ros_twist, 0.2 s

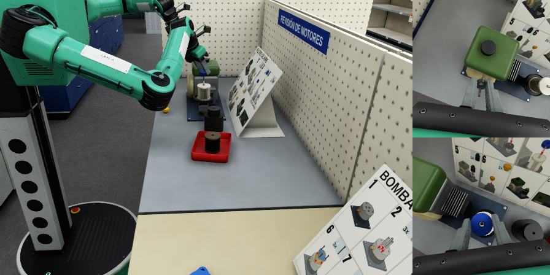R 608 118 213, 42 28 -86, 56 -83 0, 38. L 532 338 266, 43 8 -90, 23 -97 2, 16. Base. Camera 526 -1236 614, 6 88 -47, 100 -7 1

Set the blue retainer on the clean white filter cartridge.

right_twist: {linear: {x: -0.004, y: 0.006, z: -0.039}, angular: {x: 0.00, y: 0.00, z: 0.00}}
right_gripper: {position: 0.000}
left_twist: {linear: {x: 0.000, y: 0.002, z: -0.001}, angular: {x: 0.00, y: 0.00, z: 0.00}}
left_gripper: {position: 0.000}
cmd_vel: {linear: {x: 0.000, y: 0.000}, angular: {z: 0.00}}
